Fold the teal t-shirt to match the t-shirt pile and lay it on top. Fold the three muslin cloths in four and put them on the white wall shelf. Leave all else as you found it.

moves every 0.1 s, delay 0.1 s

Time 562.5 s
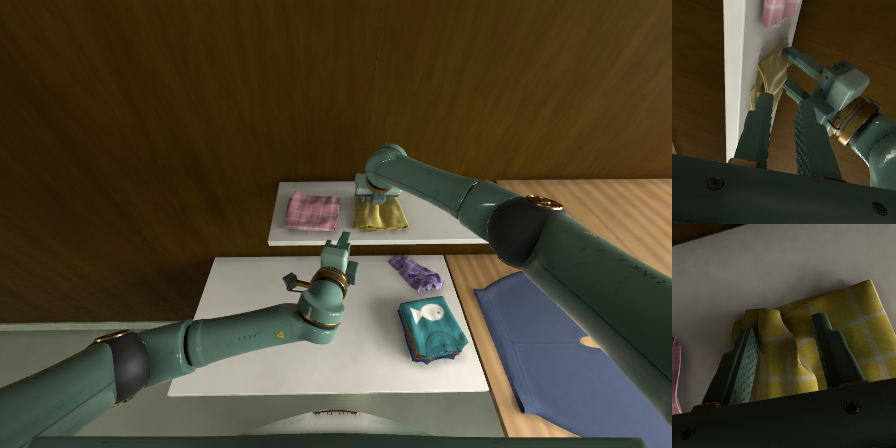C548 R525630394497587549600503500043e562565307 L507619348526524594501403524019e424601276 E500548

R501505500
hold
hold
R500505500499500500505
hold
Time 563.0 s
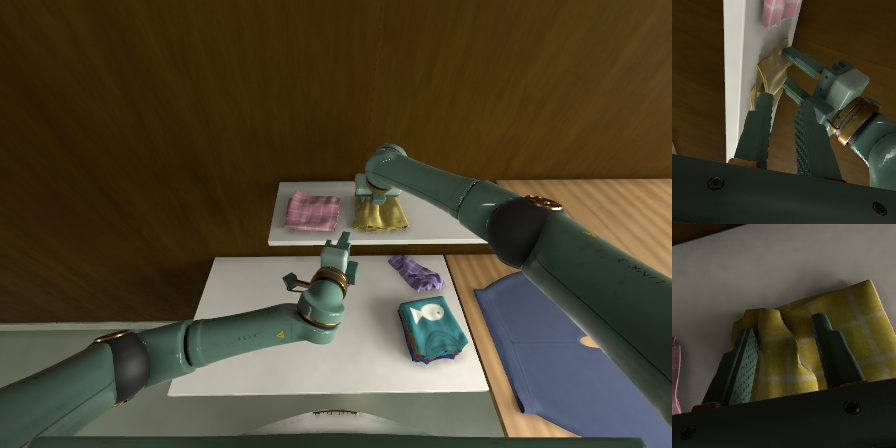C548 R525630394498587549600503500045e562565307 L507619348526524594501403524019e424601276 E500548

R499504500499500501506
R498504500
R497505500500500500505
R497505500500500499500
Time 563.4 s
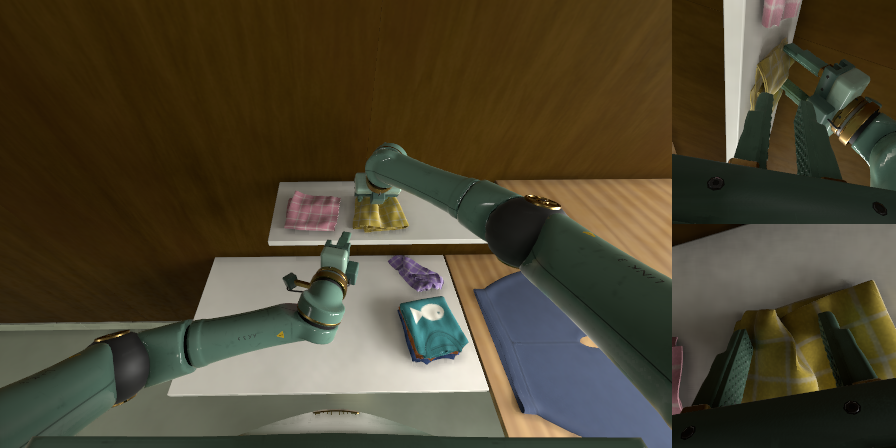C548 R524630394497587548600503500057e561565307 L507619348526524594501403524019e424601276 E500548

R497504499499500499505
R496504500499500500500
R497504500500500500505
R497504499
